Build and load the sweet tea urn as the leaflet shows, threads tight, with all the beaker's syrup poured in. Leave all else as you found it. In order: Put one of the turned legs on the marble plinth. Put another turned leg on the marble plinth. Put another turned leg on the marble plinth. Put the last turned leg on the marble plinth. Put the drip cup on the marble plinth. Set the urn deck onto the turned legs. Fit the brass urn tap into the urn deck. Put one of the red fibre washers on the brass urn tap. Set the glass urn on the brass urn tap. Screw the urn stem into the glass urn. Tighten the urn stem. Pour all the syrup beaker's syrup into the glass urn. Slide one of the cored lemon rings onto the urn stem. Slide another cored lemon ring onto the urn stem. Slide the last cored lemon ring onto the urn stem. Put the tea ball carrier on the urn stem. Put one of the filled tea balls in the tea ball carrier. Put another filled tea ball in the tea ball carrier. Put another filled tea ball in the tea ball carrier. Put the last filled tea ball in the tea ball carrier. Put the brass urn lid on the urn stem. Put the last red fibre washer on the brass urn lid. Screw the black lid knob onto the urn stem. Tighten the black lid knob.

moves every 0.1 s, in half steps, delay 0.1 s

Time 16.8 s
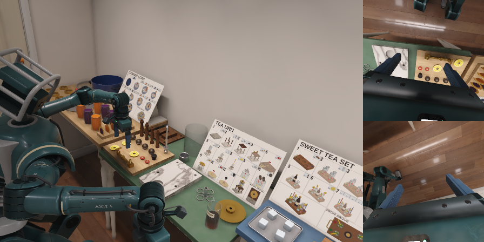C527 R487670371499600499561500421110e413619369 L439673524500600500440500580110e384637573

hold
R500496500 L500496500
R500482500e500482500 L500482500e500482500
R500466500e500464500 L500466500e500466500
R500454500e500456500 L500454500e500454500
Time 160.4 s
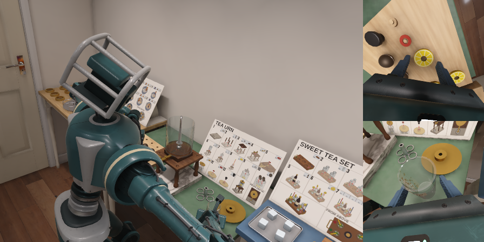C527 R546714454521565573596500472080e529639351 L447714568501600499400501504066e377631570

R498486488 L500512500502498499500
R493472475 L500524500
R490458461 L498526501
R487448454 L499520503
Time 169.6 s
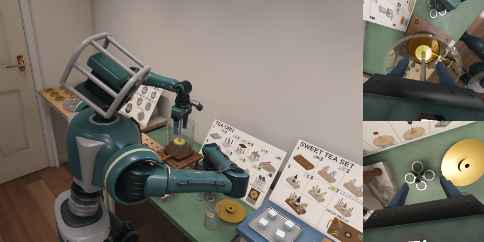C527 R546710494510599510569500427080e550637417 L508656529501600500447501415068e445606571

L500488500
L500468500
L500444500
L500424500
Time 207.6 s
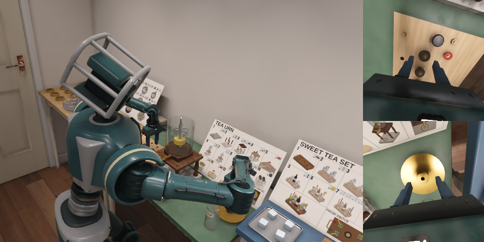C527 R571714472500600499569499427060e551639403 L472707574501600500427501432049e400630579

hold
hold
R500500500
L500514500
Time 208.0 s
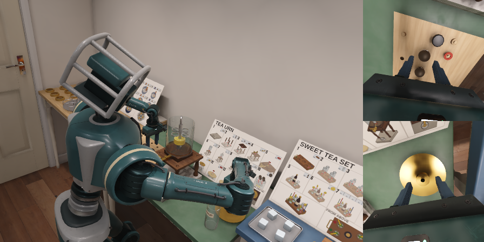C527 R571716472501600500569499427060e551640403 L472707574501600500427501432049e400630579

L497540499
L497554499
L497552499
L497536499
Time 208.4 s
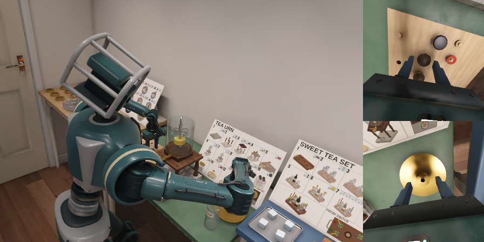C527 R571716472501600500569499427060e551640403 L471716574500600500427500432049e401632579

Le503498501
hold
hold
hold
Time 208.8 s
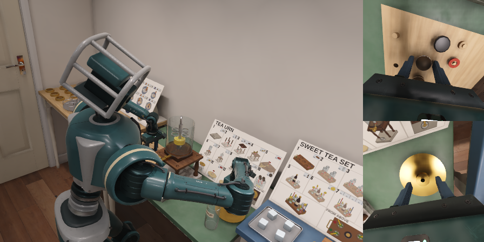C527 R571716472501600500569499427060e551640403 L471719574501600500427501432049e403632579

L500500500500500500497
hold
L500500500500500500497
hold
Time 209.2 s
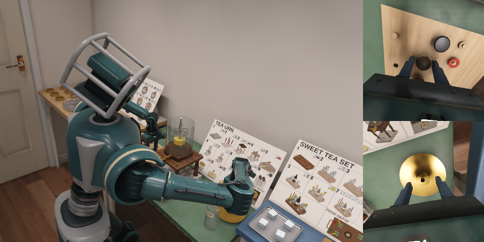C527 R571716472501600500569499427060e551640403 L471719574501600500427501432043e403632579

L500500500498500501497
hold
L500500500500500500497
hold
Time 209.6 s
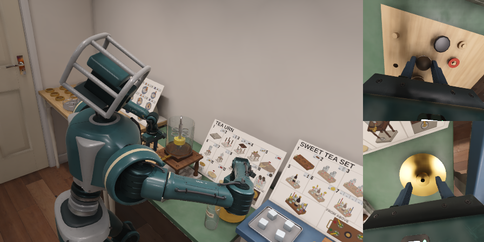C527 R571716472501600500569499427060e551640403 L471719574500600499427500432038e403632579

L500500500500500500497
hold
L500492500
L500478500
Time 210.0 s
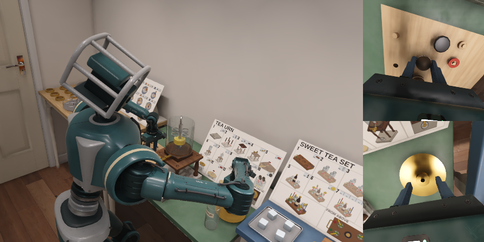C527 R571716472501600500569499427060e551640403 L471718574500600500427500432037e403632579

L500460500
L500446500
L502426499
L501410497
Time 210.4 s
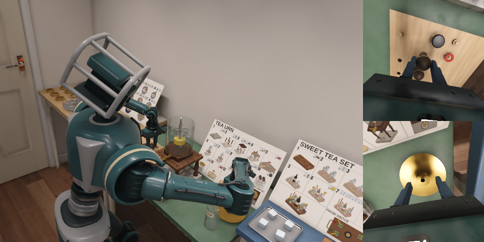C527 R571716472501600500569499427060e551640403 L471709574501600500427500432037e400631579

L503400497
L503396497
L504396494e495474498
L506396494
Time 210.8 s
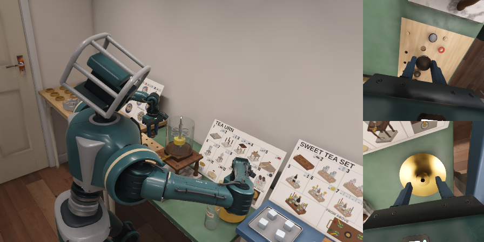C527 R571716472501600500569499427060e551640403 L472687573501600500427500432037e396627578

L507398491
L509398490
L512398487
L517400481
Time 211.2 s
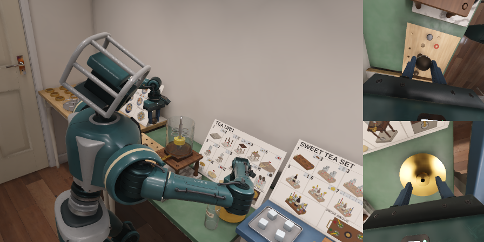C527 R571716472501600500569499427060e551640403 L473662571501600500427500432037e399620578

L521402475500500500500e539460501
L527404469e544454499
L536418457e556454497
L548436444e564454494
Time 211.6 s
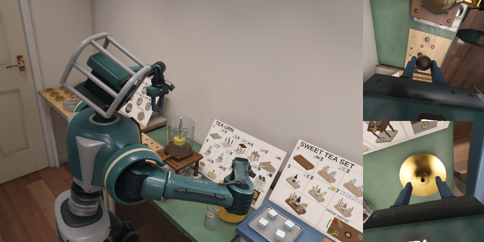C527 R571716472501600500569499427060e551640403 L479642564501600500427500432037e409611578

L556458433
L562480424
L567496420
L568500422
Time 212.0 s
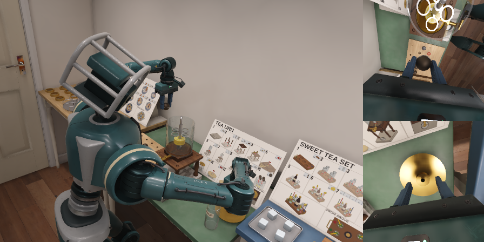C527 R571716472501600500569499427060e551640403 L492636548500600500427500432037e426603575

L558500430
L546500445
L529502464
hold
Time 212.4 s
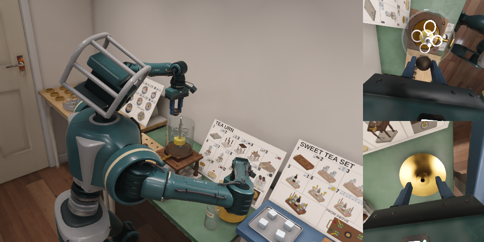C527 R571716472501600500569499427060e551640403 L502636536500600500427500432037e438600571

L501500497
hold
hold
L500520500502500499500
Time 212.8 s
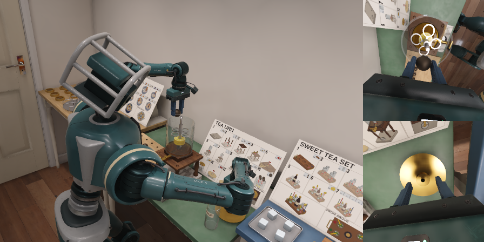C527 R571716472501600500569499427060e551640403 L503636536500600500427500432037e439600571

L499540498e495506504
L499542498e496510506
L500530500
L500528500
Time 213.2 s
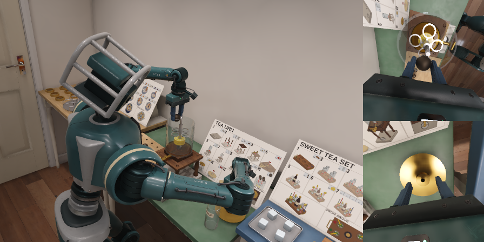C527 R571716472501600500569499427060e551640403 L503644535501600500427501432037e438603572

L500532500
L500536500
L500536500
L500532500
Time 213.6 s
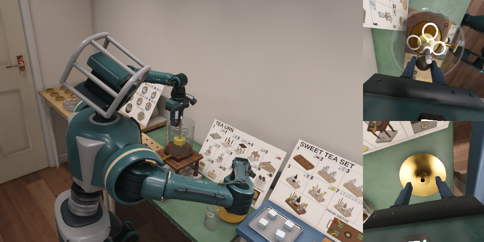C527 R571716472501600500569499427060e551640403 L503651535501600500427501432037e438605573

L498528501
L498516501
hold
hold
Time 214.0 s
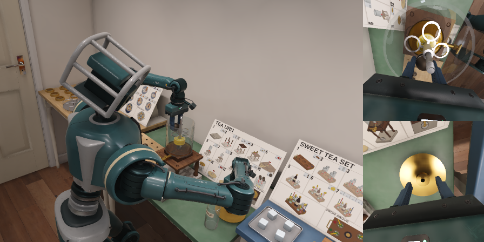C527 R571716472501600500569499427060e551640403 L502655535501600500427501432037e438608574

L502500499500500500510
hold
hold
hold
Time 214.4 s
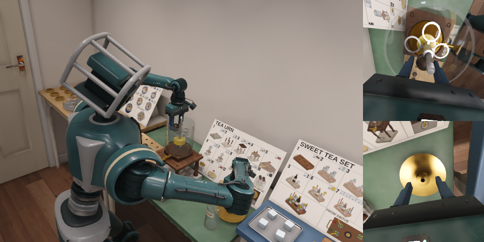C527 R571716472501600500569499427060e551640403 L503655535501600501427501432047e438608574

L500496500
L500478500
L500456500
L500436500
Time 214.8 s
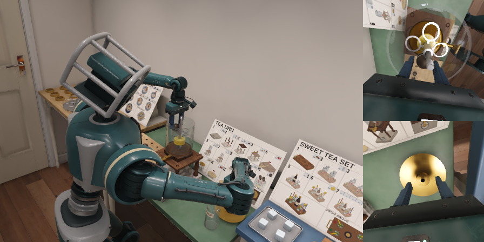C527 R571716472501600500569499427060e551640403 L503652535501600500427501432047e438607574

L500422500e500464487
L500410500e500456483
L495412504
L480454522
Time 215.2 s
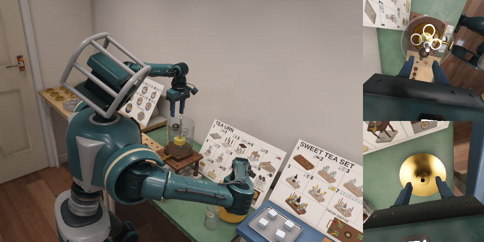C527 R571716472501600500569499427060e551640403 L502633536501600501427501432047e438598570

L466504542
L457548552
L457572552
L458582549
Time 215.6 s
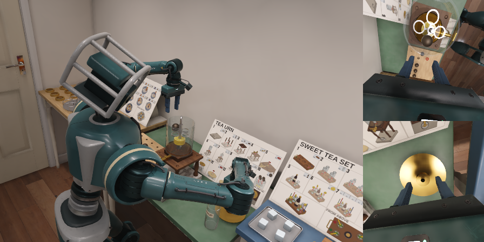C527 R571716472501600500569499427060e551640403 L494640545501600500427501432047e428604575

L460582548
L460582548
L458582549
L458582549e438536505
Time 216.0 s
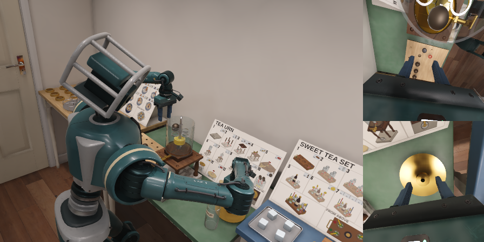C527 R571716472501600500569499427060e551640403 L487655555501600500427501432047e418612579

L458582549
L460580548
L459582547
L458582549
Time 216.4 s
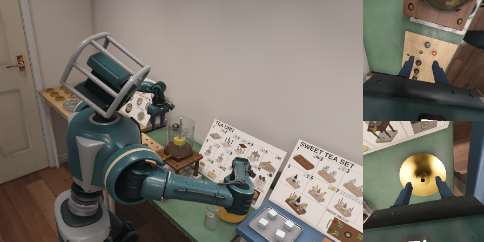C527 R571716472501600500569499427060e551640403 L478673565501600500427501432047e405620579

L458580549500500500500
L460580548
L460582548500500500500
L460580548
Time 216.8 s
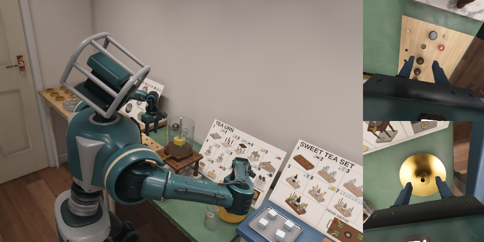C527 R571716472501600500569499427060e551640403 L468693577501600500427500432047e393627577

L461576546
L467562538
L476546528500500500500
L486524516
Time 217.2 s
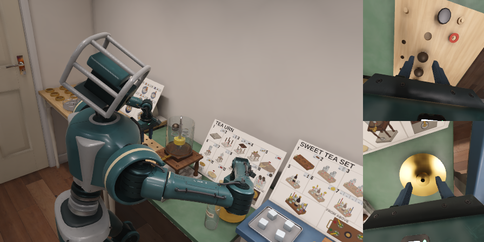C527 R571716472501600500569499427060e551640403 L462706585501600500427500432047e390630576

hold
L500500500
hold
L502504499500500500503
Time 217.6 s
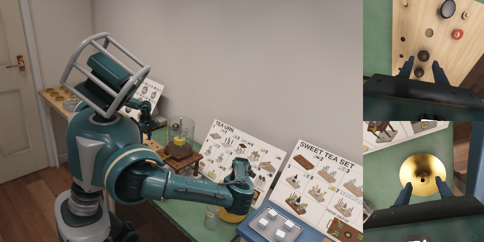C527 R571716472501600500569499427060e551640403 L460708586501600500427500432047e389630576

L500526500
L500548500
L500552500
L500542500
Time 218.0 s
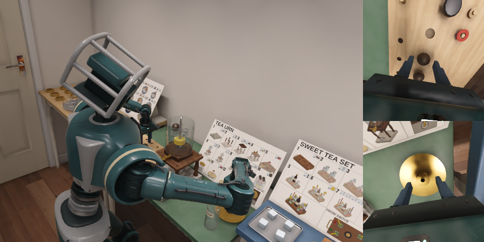C527 R571716472501600500569499427060e551640403 L461714586500600500427500432050e391631576

L498524501
L500508500502500499500
hold
hold
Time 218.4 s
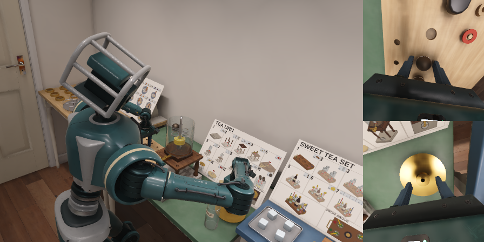C527 R571716472501600500569499427060e551640403 L460719586501600500427501432050e392632577

L500500500500500500497
hold
L500500500500500500497
hold
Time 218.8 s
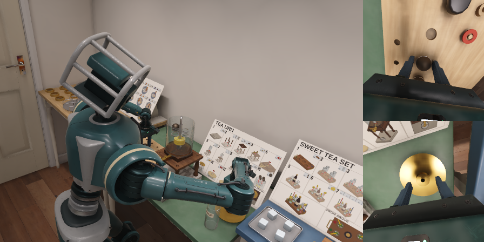C527 R571716472501600500569499427060e551640403 L460719586501600501427501432044e392632577

L500500500500500500497
hold
L500500500500500500497
hold
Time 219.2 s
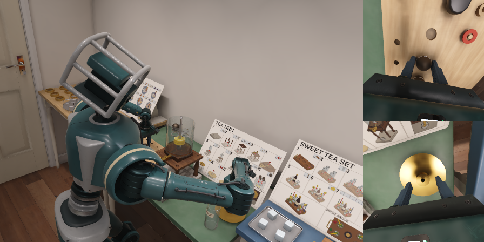C527 R571716472501600500569499427060e551640403 L460719586501600500427501432038e392632577

L500500500500500500497
hold
L500496500
L500484500
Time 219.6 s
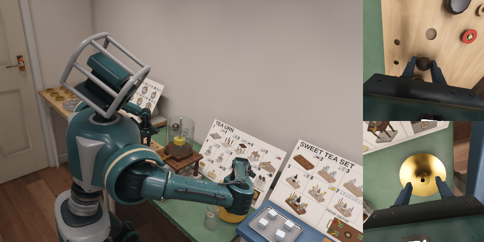C527 R571716472501600500569499427060e551640403 L460719586501600500427501432037e392632577

L502470499
L501452497
L500434500
L502412499
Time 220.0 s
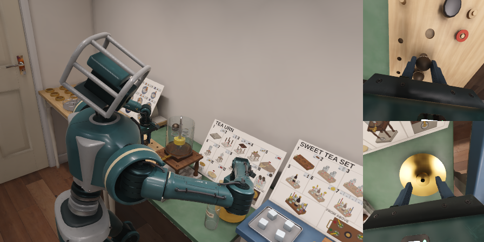C527 R571716472501600500569499427060e551640403 L461709586501600501427501432037e389630576

L503400497
L504394494
L507392491
L510394488
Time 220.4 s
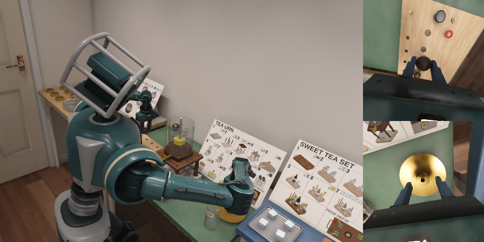C527 R571716472501600500569499427060e551640403 L461686585501600501427501432037e386628574

Re500502500 L514394484e515478505
L518396479e524474506
Re501496502 L525398474e533474509
L532406465e545470512
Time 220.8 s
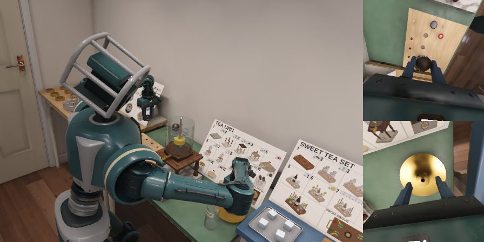C527 R571716472501600500569499427060e551641403 L464666581501600501427501432037e389624575

L539412456
L548426444
L557440435
L562450431
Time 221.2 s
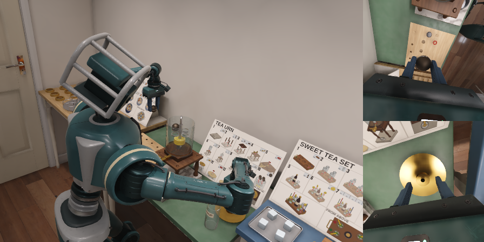C527 R571716472501600500569499427060e551640403 L475647569500600501427501432037e404615578

L565452427
L566454425e580456492
L565456426e579450484
L565456426
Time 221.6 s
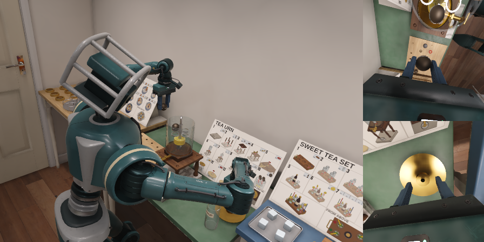C527 R571716472501600500569499427060e551640403 L487638555500600501427501432037e417608578

L565454426e576448470
L565454426499500498500e570440460
L565454427e571446455
L566458425e576458451
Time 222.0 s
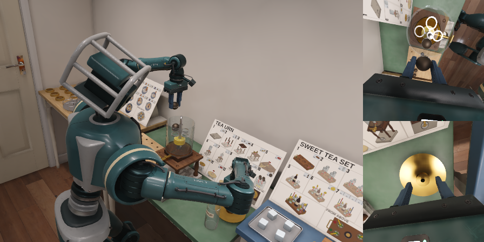C527 R571716472501600500569499427060e551640403 L501628539500600501427501432037e434597571

L565470426e573470450
L551510441e555492465
L535550462e536512487
L517566483
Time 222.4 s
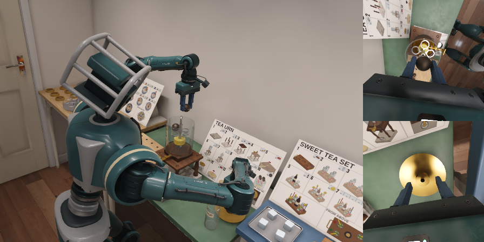C527 R571716472501600500569499427060e551640403 L513626525500600501427501432037e449590561

L504558494
L500534500
L501512502
L500502500
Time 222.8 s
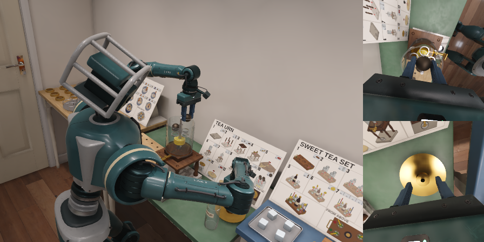C527 R571716472501600500569499427060e551640403 L515636523501600500427501432037e451594562

hold
L498502501
L497522499
L496540495500498500500
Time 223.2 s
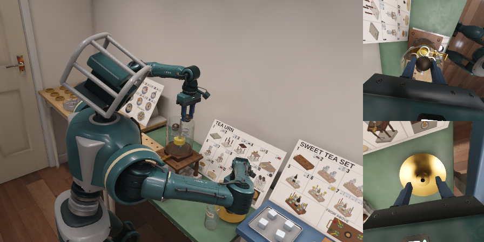C527 R571716472501600500569499427060e551640403 L514638523501600500427501432037e451595563

L497540497
L499530498
L500528500
L500532500
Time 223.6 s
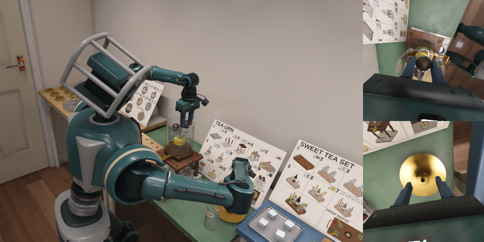C527 R571716472501600500569499427060e551640403 L514645523501600500428501431037e452598564

L500536500
L500536500
L500532500
L500528500
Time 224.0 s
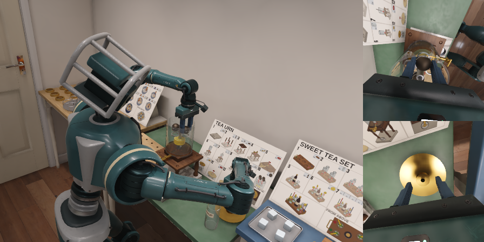C527 R571716472501600500569499427060e551640403 L514653523501600500428501431037e452601565

L500516500
hold
hold
L500500500500500500510
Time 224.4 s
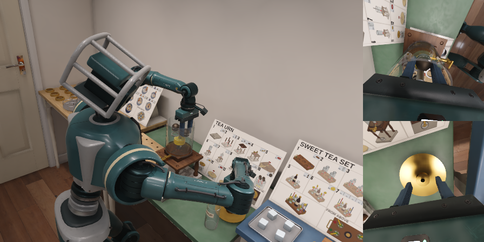C527 R571716472501600500569499427060e551640403 L514655523501600500428501431037e452603566

hold
hold
hold
L500496500
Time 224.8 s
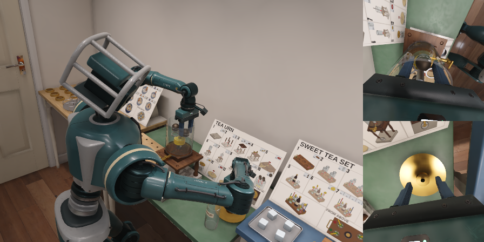C527 R571716472501600500569499427060e551640403 L514655523501600500428501431047e452603566

L500478500
L500456500e497474491
L500436500
L500420500
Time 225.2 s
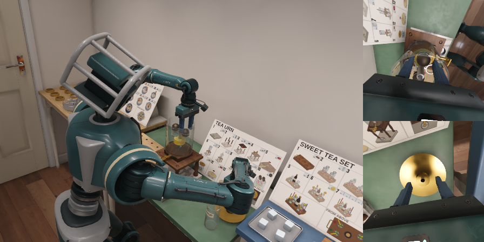C527 R571716472501600500569499427060e551640403 L514649523501600500428501431047e452600565

L500408500
L498402501
L488408509
L476424517501498502500
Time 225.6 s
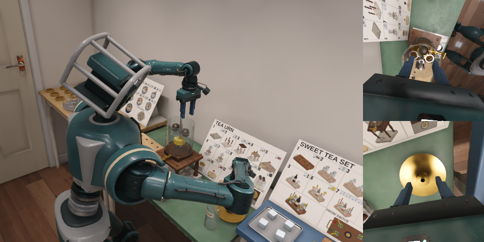C527 R571716472501600500569499427060e551640403 L514629523501600500428501431047e451593562

L457476535500492500500
L442532546500490500500e437518542
L436564553500488500500
L437570548500488500500
